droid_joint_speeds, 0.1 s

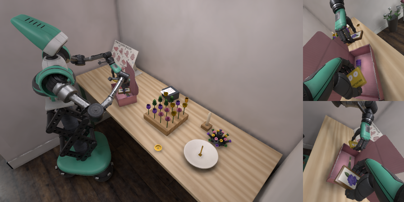R joints 50 46 -45 106 85 -75 -32, 453 -108 172, 0 0 -100, 22 97 0, 54, tips 15 10 124, 21 78 125, 4 79 125, -12 79 122, -28 90 109. L joints 39 43 -37 114 68 -76 -16, 444 100 153, 0 1 -100, -45 90 1, 51, tips 16 -12 124, 21 -78 125, 3 -78 126, -13 -78 121, -28 -90 109. Torso joints 315. Base. Camera 212 -1274 1026, 29 71 -64, 92 -38 -1

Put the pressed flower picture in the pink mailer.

[-0.01, 0.00, 0.01, -0.12, 0.13, -0.07, -0.33, 0.59, 0.000, 0.000, 0.000, 0.000, 0.000, 0.000, 0.000, 0.000, 0.000, 0.000, 0.000, 0.000, 0.000, 0.000, 0.000, 0.09, -0.14, -0.13, -0.27, 0.28, -0.08, -0.67, 0.62, 0.000, 0.000, 0.000, 0.000, 0.000, 0.000, 0.000, 0.000, 0.000, 0.000, 0.000, 0.000, 0.000, 0.000, 0.000, 0.000, 0.000, 0.000, 0.00]
